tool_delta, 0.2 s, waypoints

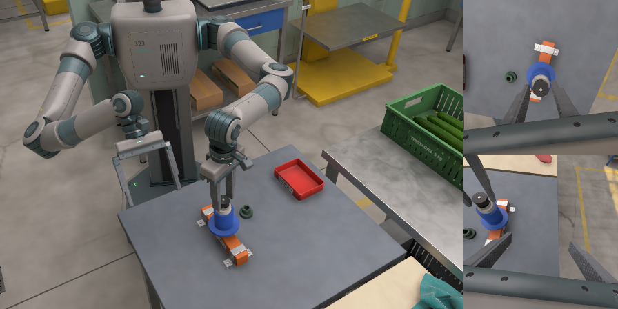R -210 867 813, 27 81 -53, -90 0 -45, 128. L -16 876 799, 0 100 1, -61 1 -79, 47. Base. Camera 1049, 1 66 75, 100 -1 0

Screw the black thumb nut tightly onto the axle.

R499500500 L500500500500500354500 B499500500
